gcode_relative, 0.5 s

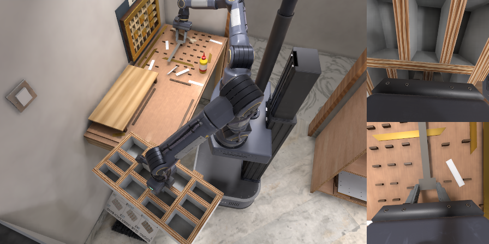R 430 -533 872, 6 33 -94, 98 -19 0, 43. L 296 470 975, 0 0 -100, -43 -90 0, 18. Base. Camera 151 770 1879, 12 -55 -83, -98 -19 -2

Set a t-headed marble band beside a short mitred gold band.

T1 G91 G1 X-11.5 Y80.3 Z65.1 A-1.6 B0.2 C-3.7 S32.8
T2 G91 G1 X0.0 Y0.0 Z0.0 A0.0 B0.0 C0.0 S0.0
